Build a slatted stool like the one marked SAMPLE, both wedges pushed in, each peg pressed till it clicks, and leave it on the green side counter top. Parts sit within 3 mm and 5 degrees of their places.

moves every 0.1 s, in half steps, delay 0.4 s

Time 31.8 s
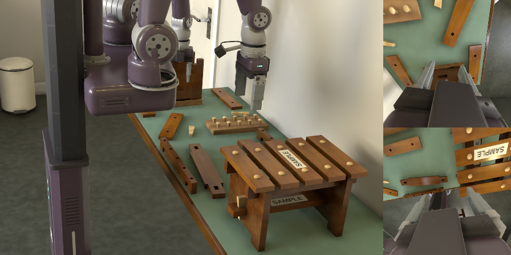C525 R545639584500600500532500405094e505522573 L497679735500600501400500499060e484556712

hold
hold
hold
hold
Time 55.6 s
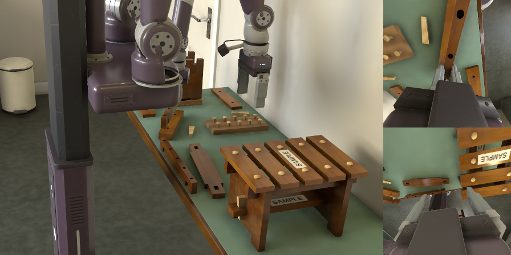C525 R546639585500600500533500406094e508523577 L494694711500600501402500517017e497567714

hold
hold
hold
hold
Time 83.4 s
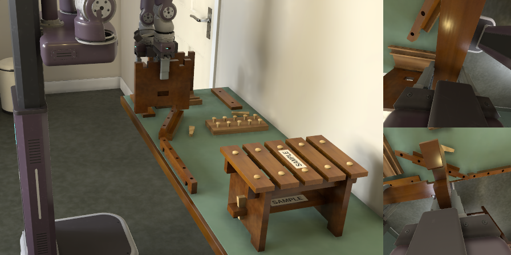C525 R483660685500600501532501405022e470534679 L467676734500600501406500467057e460549734

L512494468
L511494470
L511494476
L510494480
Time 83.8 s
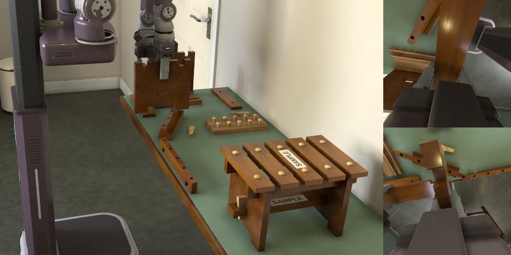C525 R483660685500600500532501405022e470534679 L468676730500600500406500467057e461550732

L508494484
hold
L501496496501500498514
hold
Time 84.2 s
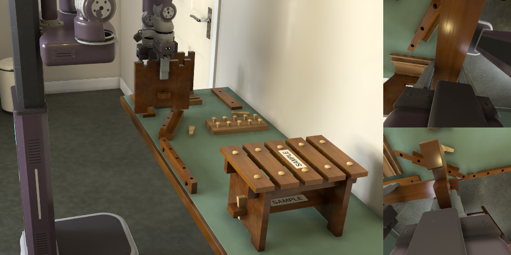C525 R483660685500600500532501405022e471534679 L470676724499600500406499467057e460550728

hold
L500498500
L500496500
L498484499
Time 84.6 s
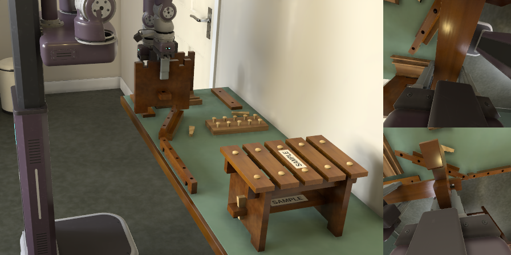C525 R483660685500600500532501405022e470534679 L471676723499600500406499467071e461550726

L497472501
L497464501
L497462501
L497464501
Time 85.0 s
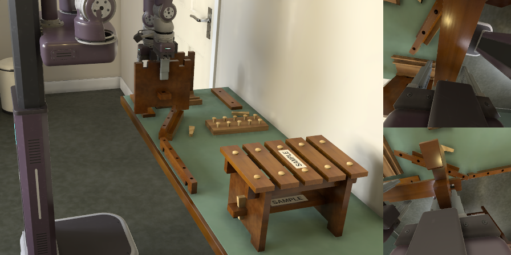C525 R483661685500600500532500405022e471534679 L471675723500600500406499467071e460549726

L497468501
L498480499
R499494502500500500500
hold
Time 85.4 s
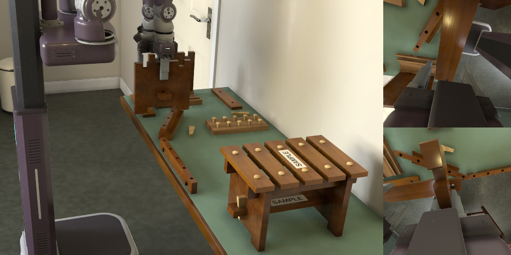C525 R483661685500600500532500405022e471534679 L471668723500600500406500467071e456543728

hold
hold
hold
hold
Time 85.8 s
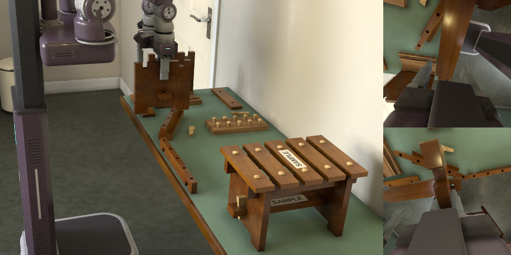C525 R483661685500600500532500405022e471534680 L471664723500600500406500467071e454540728

L496500500
hold
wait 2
L502496511500492500469
L506496524500480500500
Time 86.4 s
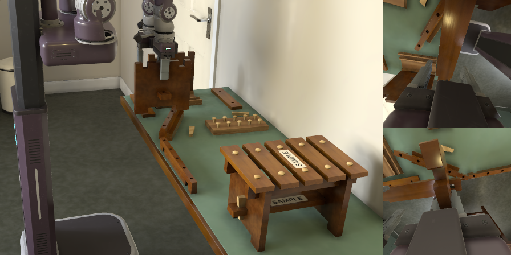C525 R483661685500600500532500405022e471534680 L471665723500600500406500467071e454540728

L513494541500466500500
L517494558501456498500
L520492567501448498500
L522492572502442501500
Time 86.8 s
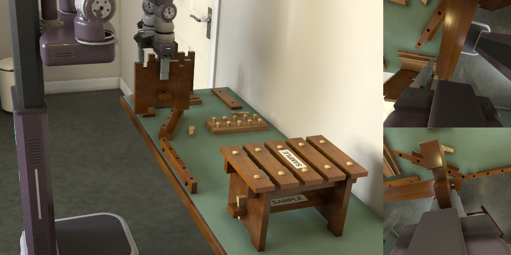C525 R483661685500600500532500405022e471534680 L472664724499600500407499463051e454540729

L523490575502440501500
L523490577503440499500
L523492577503440499500
L523492575502440501500
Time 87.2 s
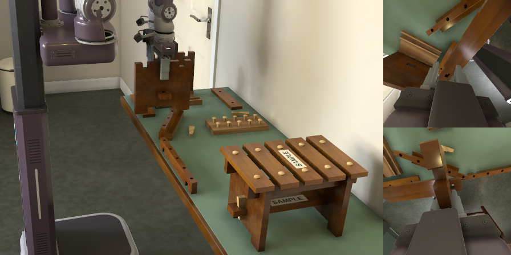C525 R483661685500600500532500405022e471534680 L476663737500600499425499434040e456539738

L525490576502440501500
L523490575503440499500
L522492574503440499500
L522492572503444499500
